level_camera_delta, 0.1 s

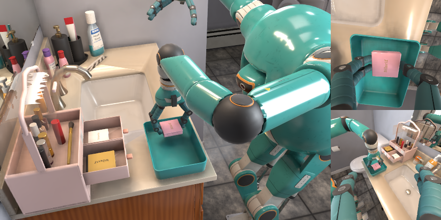R 6 329 964, -33 49 -81, -94 -9 33, 126, tips 0 -75 146, 12 74 147, -12 74 147. L -11 584 719, -3 100 1, 97 3 25, 56, tips 0 36 145, 12 -36 146, -12 -36 146. Camera 642, -3 59 81, 100 5 0

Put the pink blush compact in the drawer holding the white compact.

R500500500 L493470498502482508485t500491498i500506499m500507499
